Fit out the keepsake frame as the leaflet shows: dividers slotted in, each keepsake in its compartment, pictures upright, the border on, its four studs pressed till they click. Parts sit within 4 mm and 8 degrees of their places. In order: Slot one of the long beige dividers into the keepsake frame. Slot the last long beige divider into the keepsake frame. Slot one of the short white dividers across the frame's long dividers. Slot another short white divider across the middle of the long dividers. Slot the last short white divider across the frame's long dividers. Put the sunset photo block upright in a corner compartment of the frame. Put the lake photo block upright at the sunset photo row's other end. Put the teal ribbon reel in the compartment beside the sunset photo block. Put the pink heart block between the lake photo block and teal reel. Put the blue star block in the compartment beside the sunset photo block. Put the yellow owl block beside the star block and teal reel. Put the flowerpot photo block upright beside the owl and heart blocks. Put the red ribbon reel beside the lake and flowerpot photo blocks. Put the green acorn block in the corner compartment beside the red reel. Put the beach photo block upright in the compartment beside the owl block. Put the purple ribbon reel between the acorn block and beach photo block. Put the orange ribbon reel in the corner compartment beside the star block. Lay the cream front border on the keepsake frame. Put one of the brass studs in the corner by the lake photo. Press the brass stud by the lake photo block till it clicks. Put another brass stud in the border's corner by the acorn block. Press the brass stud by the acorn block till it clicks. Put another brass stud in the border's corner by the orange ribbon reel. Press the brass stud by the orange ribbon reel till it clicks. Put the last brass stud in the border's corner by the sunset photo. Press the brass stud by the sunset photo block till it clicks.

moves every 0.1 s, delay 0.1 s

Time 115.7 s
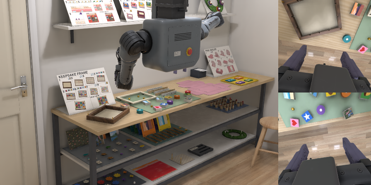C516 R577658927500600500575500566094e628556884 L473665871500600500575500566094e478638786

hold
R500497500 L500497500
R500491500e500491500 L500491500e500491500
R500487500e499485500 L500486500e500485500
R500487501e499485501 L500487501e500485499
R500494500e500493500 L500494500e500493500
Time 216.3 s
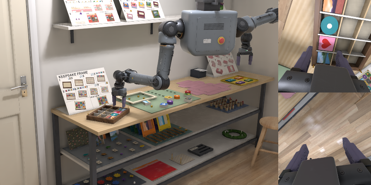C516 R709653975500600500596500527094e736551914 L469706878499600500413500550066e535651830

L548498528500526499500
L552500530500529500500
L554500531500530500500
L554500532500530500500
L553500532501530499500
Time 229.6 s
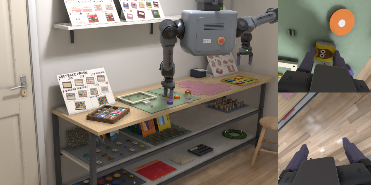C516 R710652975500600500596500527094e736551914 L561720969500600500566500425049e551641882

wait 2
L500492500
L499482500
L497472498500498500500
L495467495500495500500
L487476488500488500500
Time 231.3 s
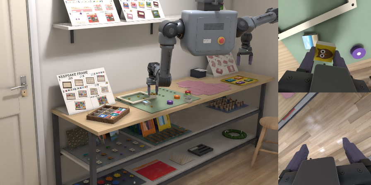C516 R710652975500600500596500527094e736551914 L526705938500600501597500523049e541652850

L463500468500467500500e492500482
L462500467500467500500
L462500467499467500500
L463500467499467500500
L462500468500467501500
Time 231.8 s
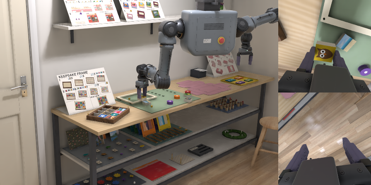C516 R710652975500600500596500527094e736551914 L503705918501600500559500581049e537652838

L462500468500467501500
L463501467499467500500
L463500467499467500500
L462500468500467500500
L462500467500467500500
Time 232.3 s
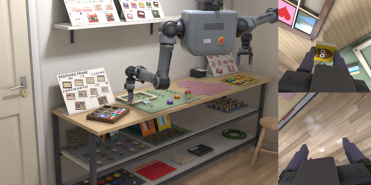C516 R710652975500600500596500527094e736551914 L482705900500600500499500600049e536652835

L463500467499467500500
L462500468499467501500
L462500468500467501500
L462500467500467500500
L463500467499467500500
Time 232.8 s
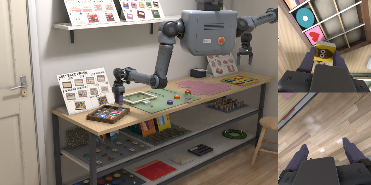C516 R710652975500600500596500527094e736551914 L461705882500600501439500579049e529651838

L465499470499470500500
L470500474500474500500
L479501482500481501500
L488503490499489501500
L495507496
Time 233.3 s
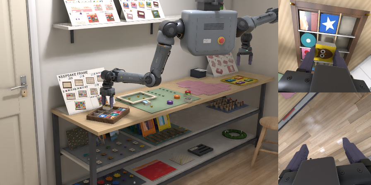C516 R709652975500600500596500527094e736551914 L446706869500600501410500544049e522649842

L498508499500499500500
L501505500
L501502500
hold
hold
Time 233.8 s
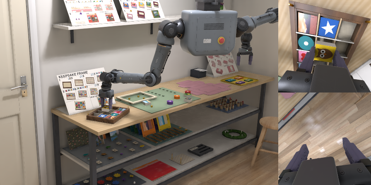C516 R710652975500600500596500527094e736551914 L445708868500600500408500540049e522649846

L500503500
L500508500
L501510500
L501509500
L500509500
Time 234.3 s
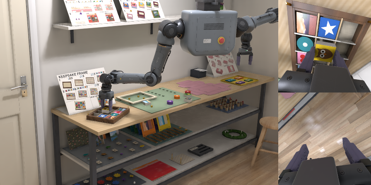C516 R710652975500600500596500527094e736551914 L445711868500600500408500540049e523649849

L500509500
L500508500
L500508500500500500510
L500506500
L500503500
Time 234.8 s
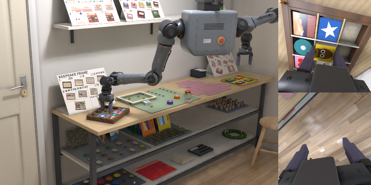C516 R710652975500600500596500527094e736551914 L445716868500600500408500540049e525649854

L500501500
hold
hold
L500492500
L500483500500501500507
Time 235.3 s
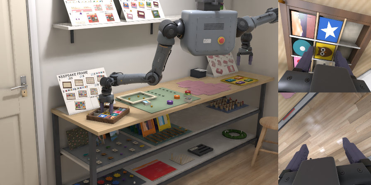C516 R710652975500600500596500527094e736551914 L445717868500600500408500540059e525649854

L504475501500502500500
L512473505500505500500
L528483511500511500500
L543494516500517499500e527506469
L554499520500521499500
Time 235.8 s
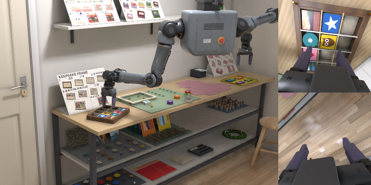C516 R709653975500600500596500527094e736551914 L451706870499600500412499548066e525650839

L558500522500523500500
L558500524501523500500
L559500524501524499500
L560500523500524499500
L559500523500524500500
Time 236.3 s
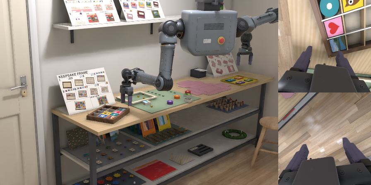C516 R710652975500600500596500527094e736551914 L486705884500600500445500583066e542651821

L558500523500524500500
L558500524500524499500
L558500524501524499500
L559500524501524500500
L559500524500524500500
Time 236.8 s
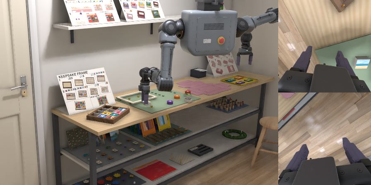C516 R710652975500600500596500527094e736551914 L519705896500600500487500599066e538649815

L558500524500524500500
L558500525500524499500
L558500524500523499500
L555499523501522499500
L549500521501520499500
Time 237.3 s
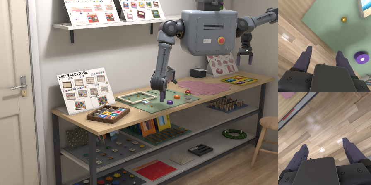C516 R710652975500600500596500527094e736551914 L551705908499600499532501595066e531650827

L536500516500515500500
L522500511500510500500
L509500506
hold
hold
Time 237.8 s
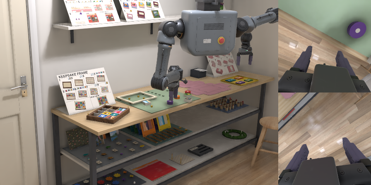C516 R710652975500600500596500527094e736551914 L565705914500600500550500586066e534652834

hold
hold
hold
B502497500
B508489500
B516479500
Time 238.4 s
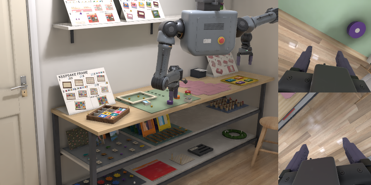C516 R710653976500600500596500527094e737551916 L566706915500600500550500587066e535652835

B523469500
B529460500
B533454500
B536452500
B536452501
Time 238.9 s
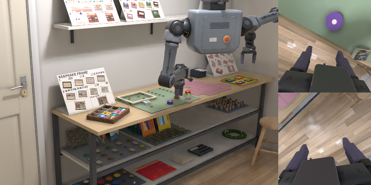C516 R726652996500600500596500527094e754551937 L582705935500600500550500587066e552652857

B534454501
B530459500
B525466500
B518475500
B510486500
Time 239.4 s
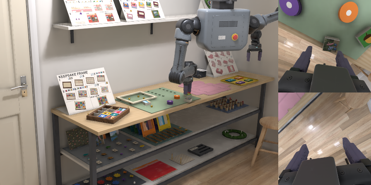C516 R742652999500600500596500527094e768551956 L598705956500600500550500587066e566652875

hold
hold
hold
hold
hold
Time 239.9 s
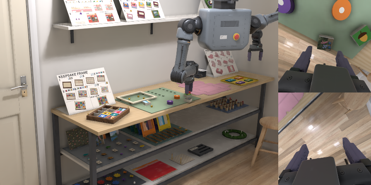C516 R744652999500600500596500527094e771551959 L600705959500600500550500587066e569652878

hold
L500505500
L499511500
L499519500
L499525501500501500500
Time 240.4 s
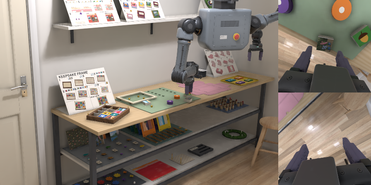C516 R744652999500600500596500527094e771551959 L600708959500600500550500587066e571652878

L500525500
L500519500501501500460
L499512500501500500460
L499506500500500500460
hold
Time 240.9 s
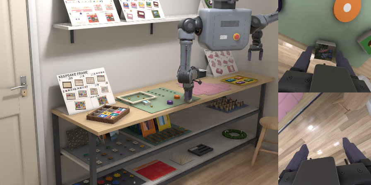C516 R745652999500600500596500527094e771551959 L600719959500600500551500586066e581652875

hold
L500500500500500500460
L500500500500500500490
L500500500500500500490
L500500500500500500490
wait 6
L500500499
hold
hold
hold
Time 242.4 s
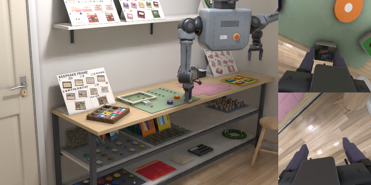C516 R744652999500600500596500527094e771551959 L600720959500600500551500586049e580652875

L500492500
L499482500
L496472499500499500500
L490467497500497500500
L477476492500493500500
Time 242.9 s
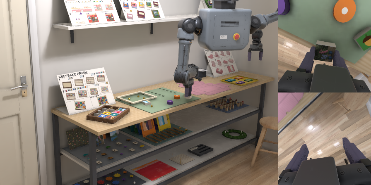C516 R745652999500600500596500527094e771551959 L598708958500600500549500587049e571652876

L462489487500488500500
L450497482499485500500
L443499479499483500500
L441500478500482500500
L440501476500481501500
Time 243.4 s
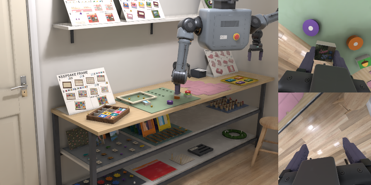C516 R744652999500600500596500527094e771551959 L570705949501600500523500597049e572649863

L440501476500481501500
L440500475500482501500
L442500474499482501500
L442501473499481501500
L442501473500481501500
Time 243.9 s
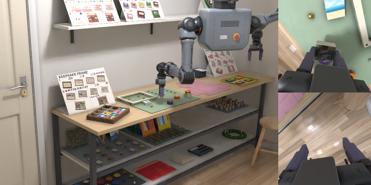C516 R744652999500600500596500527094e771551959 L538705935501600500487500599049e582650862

L443501472500481501500
L443501470499482500500
L443500470499482500500
L444500469499481501500
L445501468500481501500
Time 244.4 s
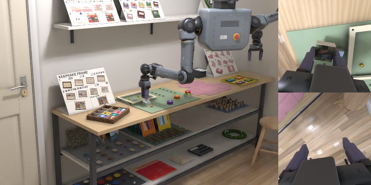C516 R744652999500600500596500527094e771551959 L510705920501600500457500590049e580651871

L445501467500482500500
L446500467499482500500
L446499466499481501500
L446500465500481501500
L447500464500482500500
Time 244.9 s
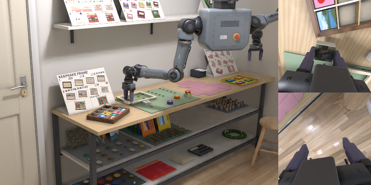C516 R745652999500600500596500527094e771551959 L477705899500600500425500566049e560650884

L448500464499482500500
L451500465499483501500
L458500469500485501500
L471501478500489500500
L483503488499494500500
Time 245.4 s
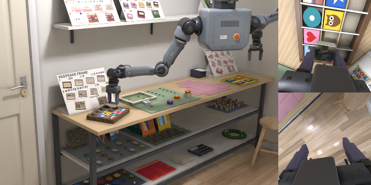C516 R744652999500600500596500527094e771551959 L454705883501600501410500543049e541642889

L493507495
L498509499
hold
L500501501
hold
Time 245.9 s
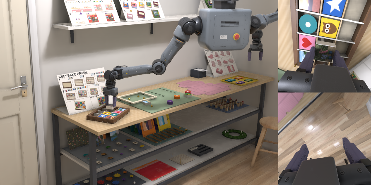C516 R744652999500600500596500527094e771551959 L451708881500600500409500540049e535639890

hold
L499504500
L498508499500499501500
L499509500
L500510500500500500500
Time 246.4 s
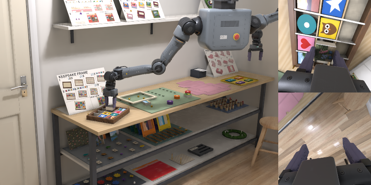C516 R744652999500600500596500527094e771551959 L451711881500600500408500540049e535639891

L500510500
L500508500
L500508500
L500508500500500500510
L500506500
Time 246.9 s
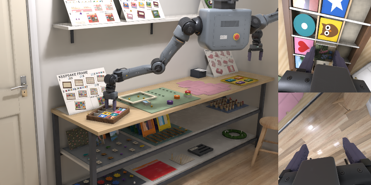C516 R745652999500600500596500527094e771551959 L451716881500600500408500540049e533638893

L500504500
hold
hold
hold
hold
Le503503497
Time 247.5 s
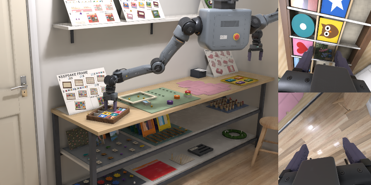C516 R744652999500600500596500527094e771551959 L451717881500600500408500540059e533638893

Le508506492
Le510507490
Le509506490
Le508505490
Le507504490
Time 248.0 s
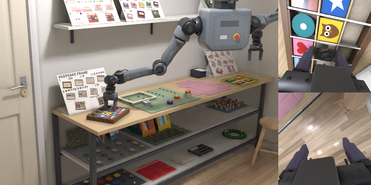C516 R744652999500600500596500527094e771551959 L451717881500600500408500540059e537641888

Le506504491
L500497499501500500507
L500489500
L501480502
L506474505500501500500
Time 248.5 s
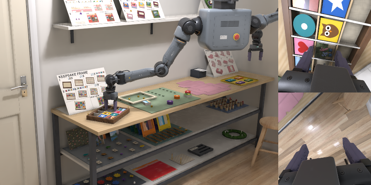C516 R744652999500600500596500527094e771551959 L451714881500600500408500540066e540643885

L515475513500504500500
L528486524500507500500
L539496534500509500500
L547501540501510500500
L549501543501511500500
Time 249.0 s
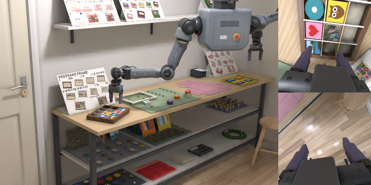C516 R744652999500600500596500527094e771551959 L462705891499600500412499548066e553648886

L549501543501511500500
L549501543501511499500
L550501544501511499500e537503497
L549500543500511500500e534501495
L549500543500511500500e528500492
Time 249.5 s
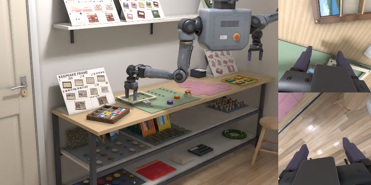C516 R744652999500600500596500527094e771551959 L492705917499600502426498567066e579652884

L549501543501511499500e522500490
L549501543502511499500
L549500543501511500500
L549500543501511500500
L548500543501512499500
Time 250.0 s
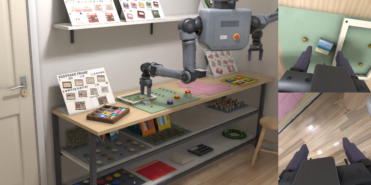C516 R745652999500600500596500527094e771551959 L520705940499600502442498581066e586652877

L549501543501511499500
L549501543501511500500
L549501542501511500500
L548500543501511499500
L548500544501511499500
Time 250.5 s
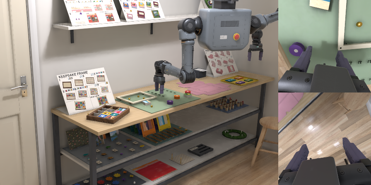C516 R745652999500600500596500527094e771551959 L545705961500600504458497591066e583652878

L548500544501511499500
L549500543501511499500
L549500543501511499500
L549500543501511500500
L549499543501512500500
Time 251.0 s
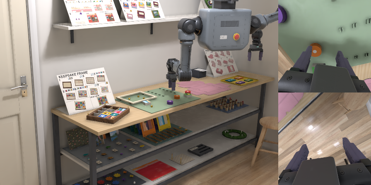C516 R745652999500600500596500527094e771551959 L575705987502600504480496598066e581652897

L549499542501511499500
L548500542500511499500
L546502540501510499500
L539506534501509499500
L527514523501507500500e509487527
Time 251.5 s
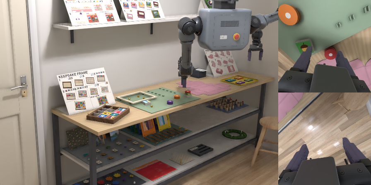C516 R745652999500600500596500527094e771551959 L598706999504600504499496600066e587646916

L515518513e502491517
L506517505500501499500e500495508
L501512501
hold
hold
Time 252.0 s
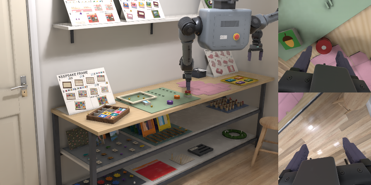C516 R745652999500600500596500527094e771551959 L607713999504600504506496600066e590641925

hold
L499505499
L499511499
L500515499
L501515500501500501460
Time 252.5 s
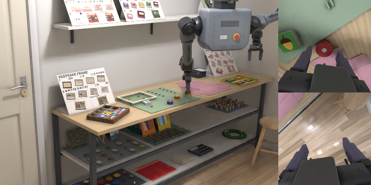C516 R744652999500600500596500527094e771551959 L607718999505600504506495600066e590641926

L500511500501500501460
L500506500500500500460
L500502500
L500500500500500500460
L500500500500500500490
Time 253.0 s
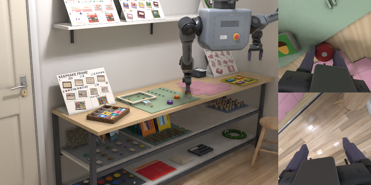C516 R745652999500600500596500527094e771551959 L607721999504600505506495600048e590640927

L500500500500500500490
L500500500500500500490
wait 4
L500492500
L500482500
L497472498
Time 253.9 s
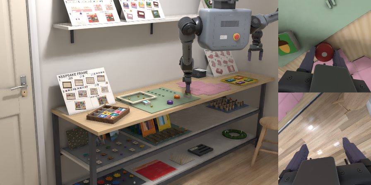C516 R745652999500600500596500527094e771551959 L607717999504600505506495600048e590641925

L493466494
L482472486
L471484476
L460495467499501500500
L453500462
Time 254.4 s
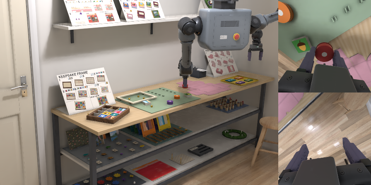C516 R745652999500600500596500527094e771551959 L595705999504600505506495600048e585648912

L450501460499501501500
L451501460
L452501461499501501500
L451500460
L450500460499501501500
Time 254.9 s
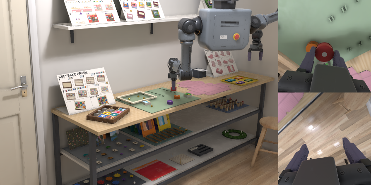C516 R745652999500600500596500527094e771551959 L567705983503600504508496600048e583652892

L451501460
L452501461499501501500
L452500461
L452500461
L451500461499501501500
